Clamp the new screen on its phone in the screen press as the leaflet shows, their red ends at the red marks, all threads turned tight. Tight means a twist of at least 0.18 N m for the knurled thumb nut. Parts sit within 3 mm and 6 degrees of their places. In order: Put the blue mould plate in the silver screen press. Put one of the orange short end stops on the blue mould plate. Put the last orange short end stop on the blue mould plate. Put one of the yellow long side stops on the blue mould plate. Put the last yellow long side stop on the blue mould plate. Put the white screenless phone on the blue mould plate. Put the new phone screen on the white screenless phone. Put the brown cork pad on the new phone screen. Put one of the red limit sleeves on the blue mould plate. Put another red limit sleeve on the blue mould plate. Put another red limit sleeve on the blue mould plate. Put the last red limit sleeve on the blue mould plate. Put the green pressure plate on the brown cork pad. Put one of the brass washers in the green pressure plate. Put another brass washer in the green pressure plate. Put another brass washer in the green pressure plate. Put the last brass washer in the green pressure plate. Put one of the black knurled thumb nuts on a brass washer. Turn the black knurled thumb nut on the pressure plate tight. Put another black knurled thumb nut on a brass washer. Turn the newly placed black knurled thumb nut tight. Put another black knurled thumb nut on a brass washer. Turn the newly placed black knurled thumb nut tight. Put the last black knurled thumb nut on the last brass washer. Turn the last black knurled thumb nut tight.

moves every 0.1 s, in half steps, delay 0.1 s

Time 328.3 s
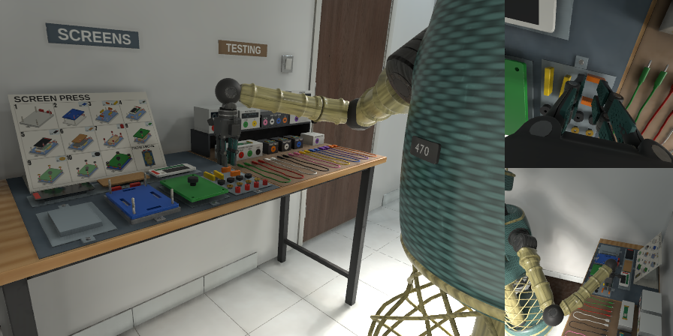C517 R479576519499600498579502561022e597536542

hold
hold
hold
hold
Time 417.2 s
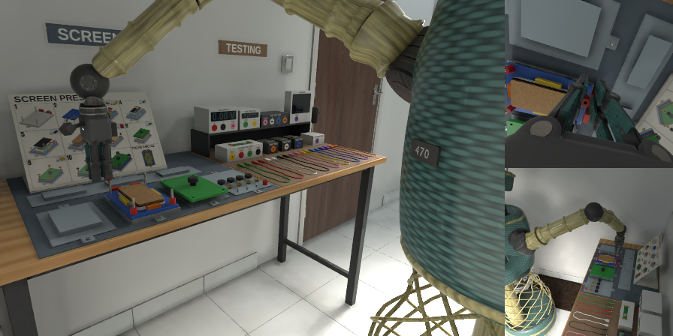C517 R401568453500600499434500575015e491436479

R502510499
R500508497
R500508497
R500508497
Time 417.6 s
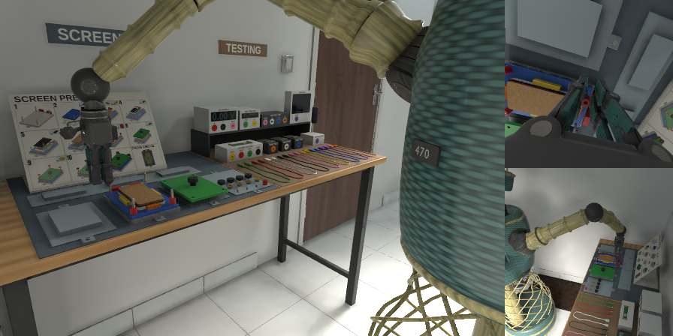C517 R401570452500600500434500575015e491437479

R502510499
R502508499
R502508499
R502508499
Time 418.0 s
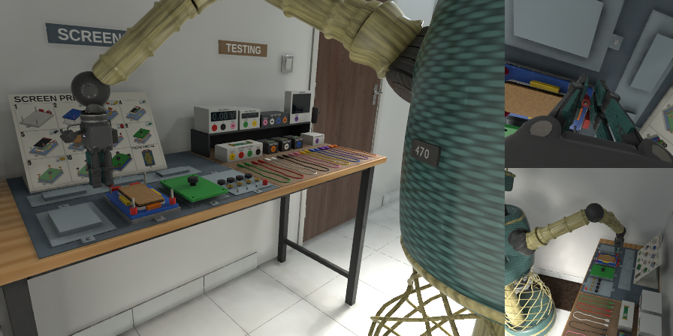C517 R401572452500600500434500575015e490437479

R500506500
R497502503
R495500504
R497502503
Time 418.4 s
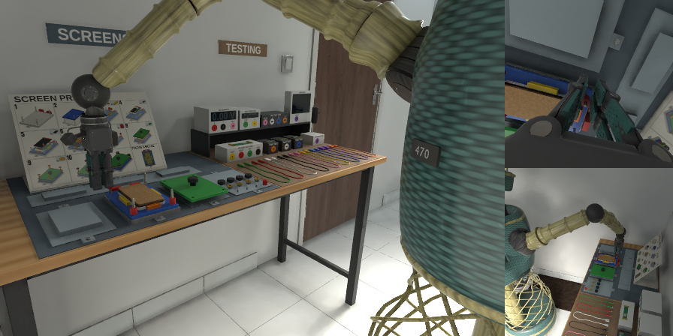C517 R401574452500600500434500575015e489438478

R500506500
R502510499
R502510499
R500508500
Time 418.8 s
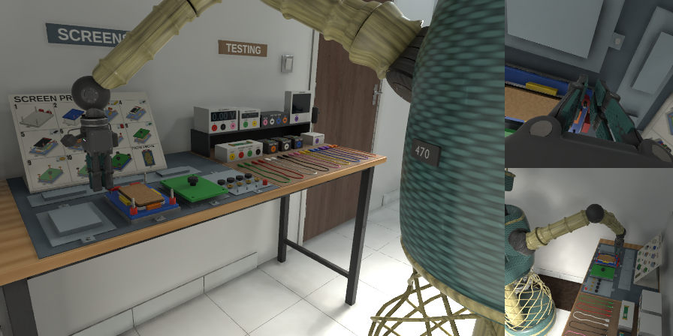C517 R401575453500600499434501575015e489439478

R500506500
R500508500
R500508500
R500506500
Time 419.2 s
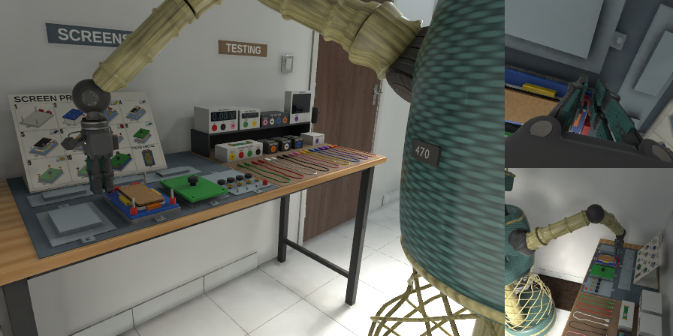C517 R401576453500600499434501575015e488440478

hold
hold
R500500500500500500510
R502500499500500500508
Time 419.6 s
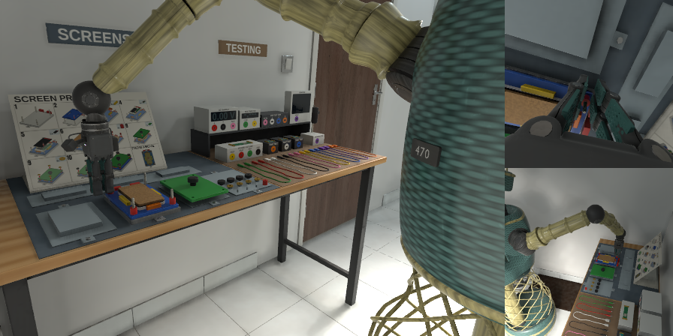C517 R401577453500600499434501575015e488441478

hold
hold
R499496498
R500482500e508492507
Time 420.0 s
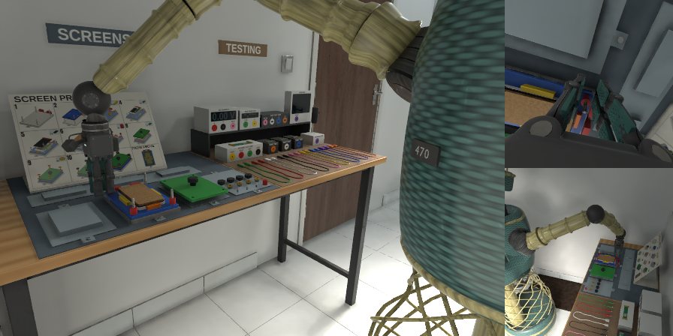C517 R401578453500600499434501575023e488441478

R507464502e517480512
R529450510500504500500e535460518
R554446518500508500500e551448525
R585464529500512500500e562446535
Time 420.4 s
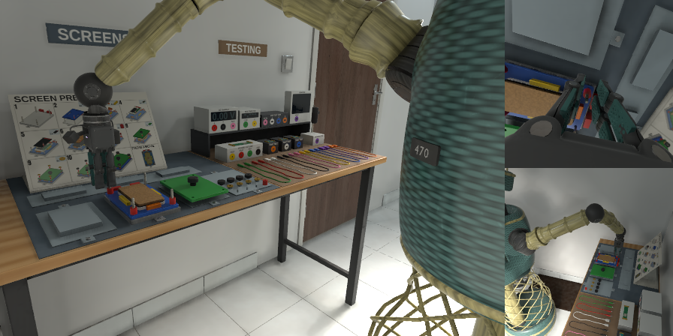C517 R404571454500600499435501576023e492436480

R608486541502514499500e568448540
R616502545502514499500
R615506543500514500500
R616506542499516498500
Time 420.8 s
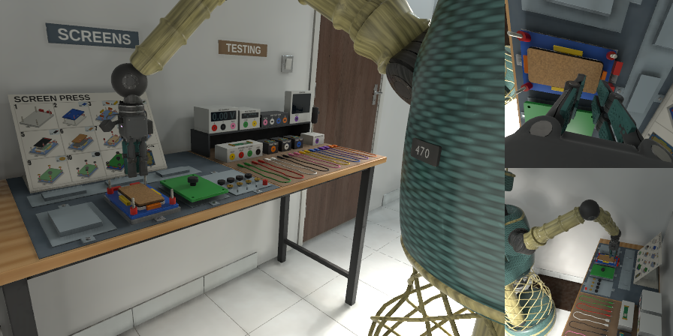C517 R425567461499600500443500582023e506424488

R619506543500516497500e561462525
R618508544500516497500e559464519
R618510544502514499500e558464512
R616510542502514499500e556466509
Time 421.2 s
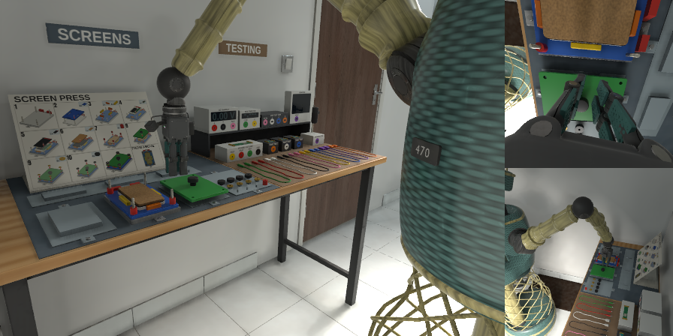C517 R447568469499600499451500587023e520415493

R618508544500516497500e552466504
R616510545500516497500e546468499
R615514543502514499500e540472496
R616516542502514499500e532474492
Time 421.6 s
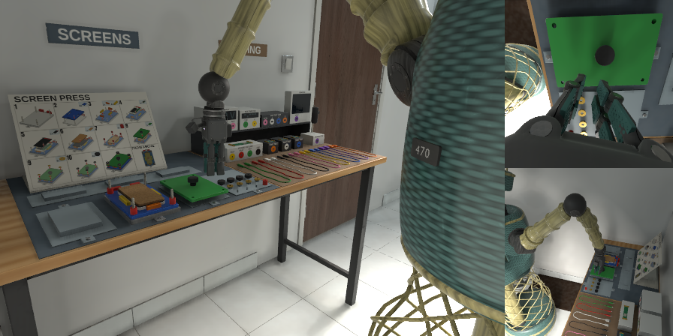C517 R476571479499600499463501593023e533408494

R614516542502516499500e525478490
R608514541500514497500
R600514538500512497500
R579510531502510499500
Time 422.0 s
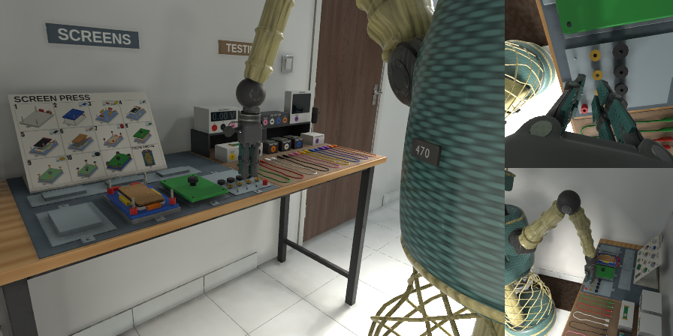C517 R498574487499600499473500596023e540403494

R560508523503508497500
R540504514503506497500
R525502508502504499500
R512502506
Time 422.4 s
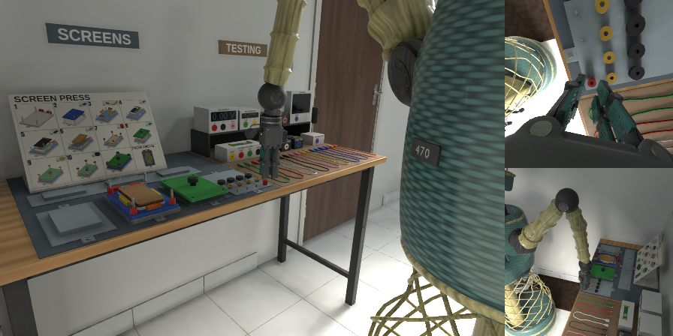C517 R515576493500600500480500598023e540401491

hold
hold
R499498498
hold
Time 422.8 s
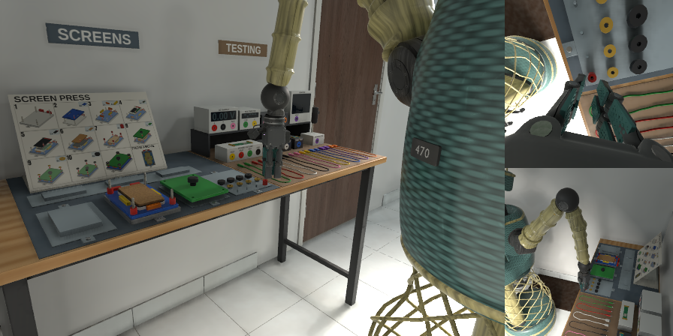C517 R517577494500600500481500598023e540401491

hold
hold
R499504498
R500512500
R500518500
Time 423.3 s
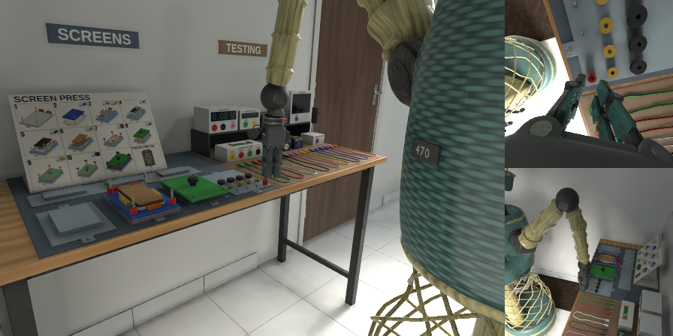C517 R517577494500600500481500598023e539401491

R499518498
R502514499
R502508499
R502504499
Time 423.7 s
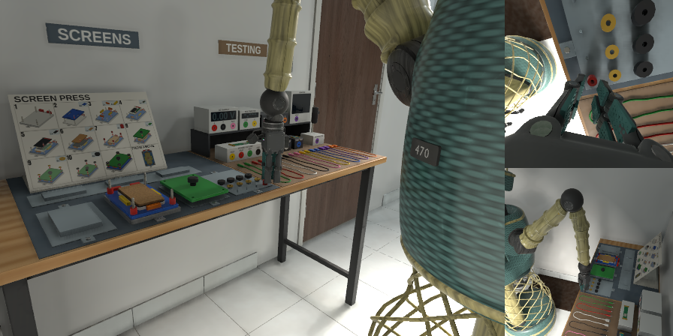C517 R517581494500600500481500598023e532404489

hold
hold
hold
R500498500500500500477
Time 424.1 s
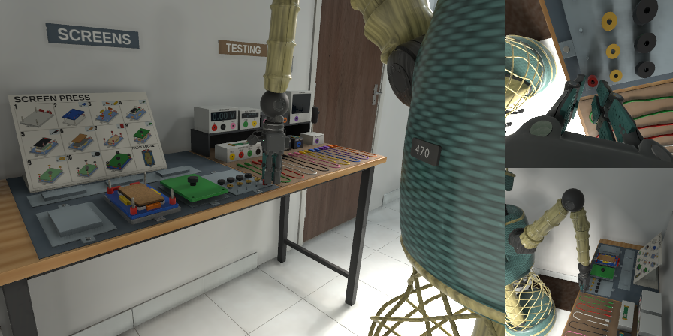C517 R517582494500600500481500598023e531404489

hold
hold
hold
hold
